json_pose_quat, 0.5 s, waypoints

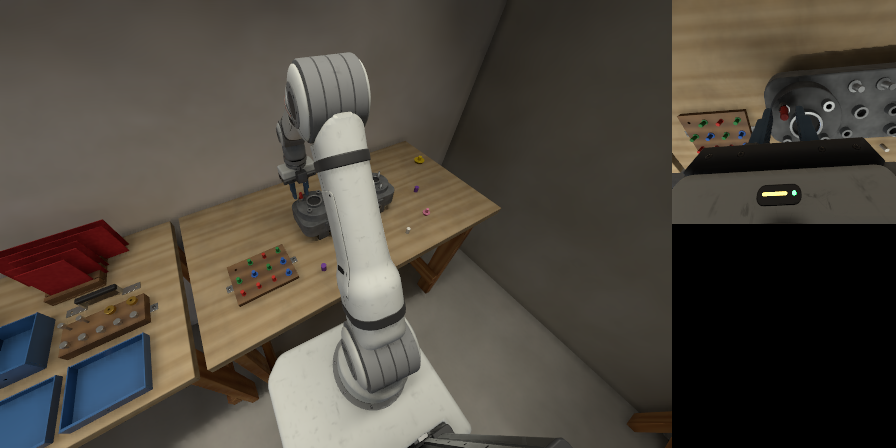R 608 -44 164, -1 0 -100, 7 -100 0, 33. Base. Head -26 49. Camera -7 116 725, 59 -28 -76, -44 -90 0
{"arm": {"position": [0.608, -0.044, 0.164], "rotation": [0.001, -0.999, -0.036, 0.003], "gripper": 0.033}, "base": [0.000, 0.000, 0.000], "head": [-0.452, 0.862]}

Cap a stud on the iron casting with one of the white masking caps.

{"arm": {"position": [0.603, -0.053, 0.192], "rotation": [0.002, -0.999, -0.036, 0.005]}}
